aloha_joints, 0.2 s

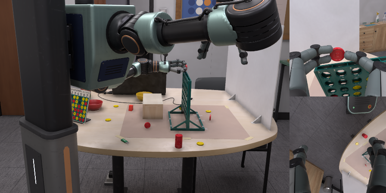R joints 32 96 133 -64 109 136, 305 -365 431, 0 0 -100, 0 100 0, 126, tips 0 -75 146, 12 74 147, -12 74 147. L joints 33 2 68 82 -50 2, 743 81 284, 66 -75 -1, -73 -65 -22, 23, tips 0 21 130, 12 -17 130, -12 -20 131. Torso joints 698. Base. Camera -533 -831 570, 69 66 -28, 69 -72 0
[0.576, 0.041, 1.188, 1.438, -0.877, 0.035, 0.18, 0.000, 0.021, 0.130, 0.012, -0.017, 0.130, -0.012, -0.020, 0.131, 0.557, 1.671, 2.321, -1.108, 1.906, 2.371, 1.00, 0.000, -0.075, 0.146, 0.012, 0.074, 0.147, -0.012, 0.074, 0.147, 0.698, 0.000, 0.000, 0.000]

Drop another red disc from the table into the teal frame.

[0.572, 0.044, 1.192, 1.440, -0.878, 0.035, 0.07, 0.000, 0.015, 0.127, 0.012, -0.014, 0.129, -0.012, -0.014, 0.129, 0.556, 1.672, 2.321, -1.108, 1.904, 2.370, 1.00, 0.000, -0.075, 0.146, 0.012, 0.074, 0.147, -0.012, 0.074, 0.147, 0.698, 0.000, 0.000, 0.000]
